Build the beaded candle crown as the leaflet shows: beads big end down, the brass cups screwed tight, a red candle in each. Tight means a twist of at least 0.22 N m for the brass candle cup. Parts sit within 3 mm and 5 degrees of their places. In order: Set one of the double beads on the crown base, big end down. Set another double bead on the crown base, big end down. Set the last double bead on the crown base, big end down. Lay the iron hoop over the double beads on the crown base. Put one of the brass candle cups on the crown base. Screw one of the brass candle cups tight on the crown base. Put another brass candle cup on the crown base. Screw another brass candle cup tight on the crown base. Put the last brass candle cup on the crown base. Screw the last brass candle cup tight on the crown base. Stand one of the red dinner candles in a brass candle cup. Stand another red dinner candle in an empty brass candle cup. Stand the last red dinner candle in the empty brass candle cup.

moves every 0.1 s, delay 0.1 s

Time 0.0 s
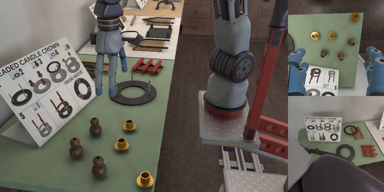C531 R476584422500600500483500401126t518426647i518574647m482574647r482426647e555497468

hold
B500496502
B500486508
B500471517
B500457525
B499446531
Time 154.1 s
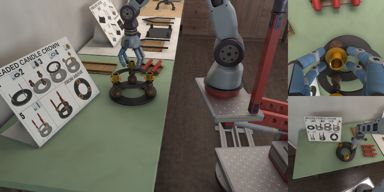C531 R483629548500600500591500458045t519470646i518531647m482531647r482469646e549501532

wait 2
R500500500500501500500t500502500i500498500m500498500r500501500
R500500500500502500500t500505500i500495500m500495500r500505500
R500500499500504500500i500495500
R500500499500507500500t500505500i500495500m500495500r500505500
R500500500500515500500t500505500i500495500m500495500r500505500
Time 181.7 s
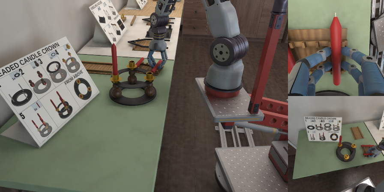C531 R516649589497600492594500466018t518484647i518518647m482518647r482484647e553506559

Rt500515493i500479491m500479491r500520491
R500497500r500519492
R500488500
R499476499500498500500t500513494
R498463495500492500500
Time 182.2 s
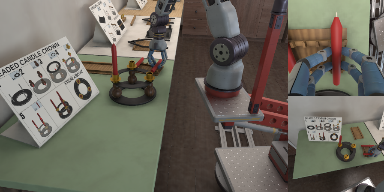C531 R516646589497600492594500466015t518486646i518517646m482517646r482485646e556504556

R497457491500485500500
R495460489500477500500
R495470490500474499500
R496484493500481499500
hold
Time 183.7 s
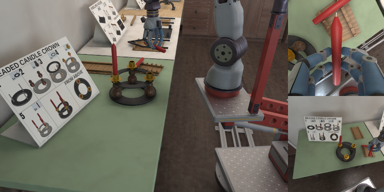C531 R510614576506600495564500577015t518486646i518517646m482517646r482485646e570495535

R491478473500447499500
R492480471500447499500
R494483470499448500500
R495485469499448502500
R495487470498450504500
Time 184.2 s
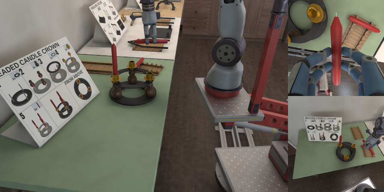C531 R506603562508600502476500597015t518486646i518517646m482517646r482485646e577493527

R497490473494456509500
R499493478489463512500
R500494483486470513500
R499496485483473513500
R499497485480475513500
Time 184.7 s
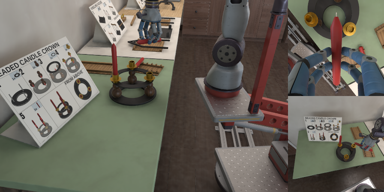C531 R505599550493599491423500563015t518486646i518517646m482517646r482485646e585492523

R499498483477475512500
R500498478470475512500
R499499474463476512500
R499500469456483512500
R499501464452491511500
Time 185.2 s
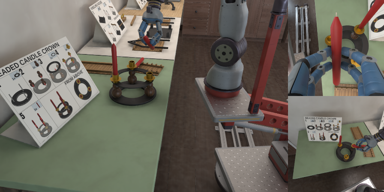C531 R504597537487576437402501521015t518486646i518517646m482517646r482485646e572494535

R500502463451496509500
R500504464455499508500
R501505467468500505500
R502505472481500503500
R502503483
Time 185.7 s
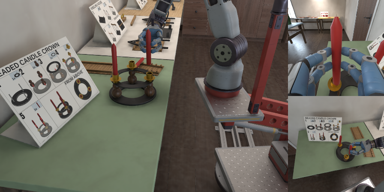C531 R504597518484516403401500516015t518486646i518517646m482517646r482485646e550505552

R500502495497500500500
hold
hold
R502508502499500500500
R503516505498500500500
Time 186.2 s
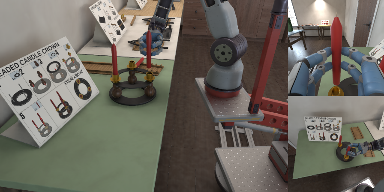C531 R504597516484511402401500516015t518486646i518517646m482517646r482485646e548506552

R503518506
R503515504499500501500
R501512502
R500510501
R500509501t500512496i500479491m500479491r500518493
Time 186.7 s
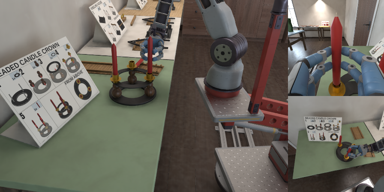C531 R505605518484508402401499516015t518486646i518517646m482517646r482485646e542512559

R500511500
R500513500
R500513500
R501509500
hold
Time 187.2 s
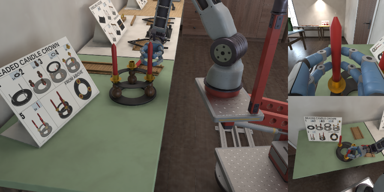C531 R505610518484508402401499516015t518485647i518517646m482516646r482485646e538515562

R500502500
R500502500
Rt500510496i500485494m500484494r500514495
Rt500503498i500495498m500494498r500505498
Rt500499500i500501500m500501500r500499500
hold
Rt500499500
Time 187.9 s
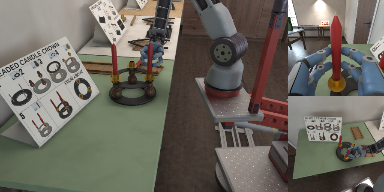C531 R505611518484508402401499516019t519484647i518518647m482518647r482483647e538515563

Rt500499500i500500499m500500499r500499500
Rt500497500i500502500m500502500r500497500
Rt500493500i500507500m500507500r500493500
Rt500491500i500510500m500510500r500491500
Rt500490500i500511500m500511500r500489500
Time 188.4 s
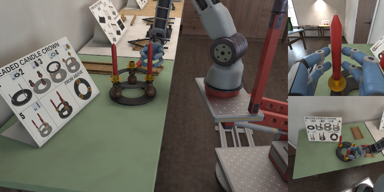C531 R506611518484508402401499516029t519478647i518523646m482523647r482478647e538516563

Rt500490499i500511500m500511500r500489500
Ri500507500m500506500
Rt500496500i500503500
hold
R500500501
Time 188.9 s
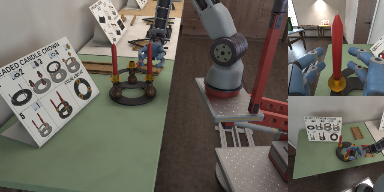C531 R506611518484508402401499516052t519466647i518534646m482534647r482466647e538516563

hold
R500500503
R502499514
R504498528501500499500
R499496542509500498500
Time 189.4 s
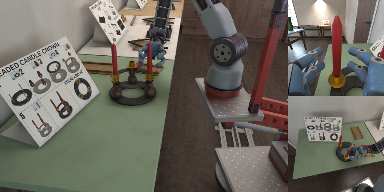C531 R506611522484509402401500516052t519466647i518534646m482534647r482466647e538516564

R493495549519500497500
R489494550533500495500
R488495548544500492500
R487495546551500491500
R486497546552502491500
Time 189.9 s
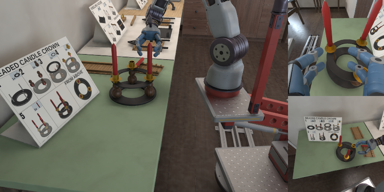C531 R502611549488563424401501516052t519466647i518534646m482534647r482466647e557502552

R488498542548510490500
R491499535541520489500
R493500525530529490500
R495501518521534491500
R496502514515535491500
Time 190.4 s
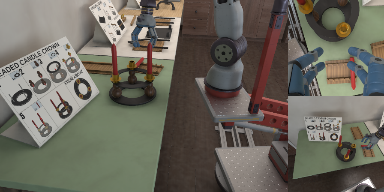C531 R497611567489597480414501551052t519466647i518534646m482534647r482466647e568495536

R497502512513534491500
R497503512510535490500
R497503513508537490500
R495505515505541490500
R496505517504545491500
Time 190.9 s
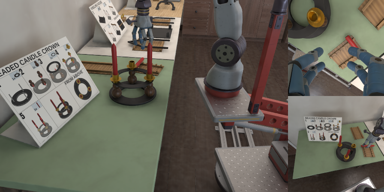C531 R496613574501600500461501592052t519466647i518534646m482534647r482466647e563496536

R496507519502550493500
R497508520501553496500
R497509521500555498500
R497509520500555500500
R497511520500554500500
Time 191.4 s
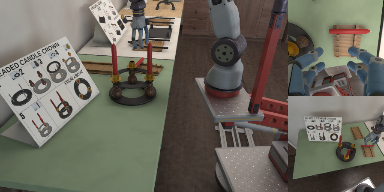C531 R494617584507600496550500586052t519466647i518534646m482534647r482466647e555501544

R497512519500554500500
R497513519500555500500
R497513518500555501500
R496515518500554501500
R496517518500552500500
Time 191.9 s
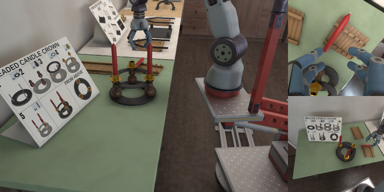C531 R492623592501600492598500518052t519466647i518534646m482534647r482466647e552503550

R496519518500540500500
R496519516501526500500
R497513510501513500500
hold
hold
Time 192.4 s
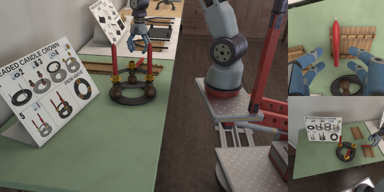C531 R490631600497600493594500466052t519466647i518534646m482534647r482466647e548508557

hold
R500511498t500504500i500497500m500496500r500504500
R499524497500500500500t500505500i500495500m500495500r500505500
R499535496t500505500m500495500r500505500
R500537497t500506500i500495500m500495500r500505500
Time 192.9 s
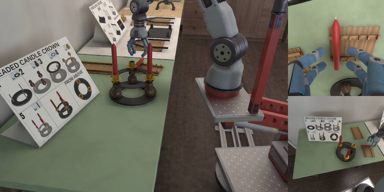C531 R490637599497600493594500466045t519470647i518531646m482530647r482470647e546509559

R500533499t500506500i500495500m500495500r500505500
R500524500t500506500i500495500m500495500r500505500
R500513500t500506500i500495500m500495500r500505500
Rt500506500i500496500m500495500r500505500
Rt500506500i500496500m500495500r500505500
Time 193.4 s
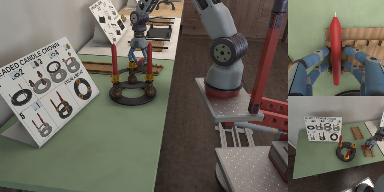C531 R490649598497600493594500466029t519479647i518524646m482523647r482477647e539515564

Rt500506500i500496500m500495500r500505500
Rt500506500i500496500m500495500r500505500
Rt500506500i500496500m500495500r500505500
Rt500501500i500500501m500499500r500505500
Rt500500499m500500499r500506500
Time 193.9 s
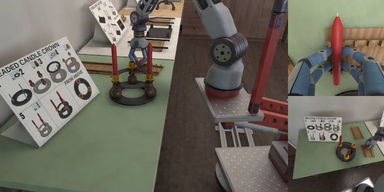C531 R490649598497600493594500466018t519486648i518520647m482518647r482484647e539515564

Rt500508497i500492497m500491497r500507497
Rt500513495i500484494m500482494r500513494
R500498500t500517493i500478491m500476490r500518491
R500488500r500519491
R500476500500499500500m500478491
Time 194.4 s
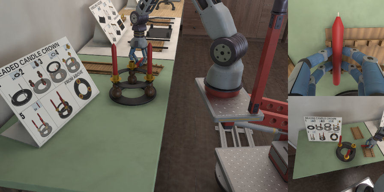C531 R490649598497600493594500466015t519487647i518519646m482517647r482486646e540515564

R500463498500492500500t499515494
R499456496500483500500
R499459495500475500500
R498470495500472500500
R499484496500480499500
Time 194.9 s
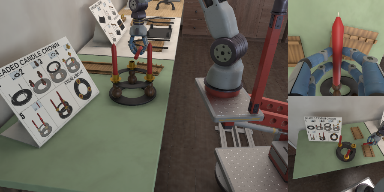C531 R490629597499600492600500497015t518488647i518519646m482517647r482486646e548507555

hold
hold
hold
R499490496499483500500
R497480493500465500500
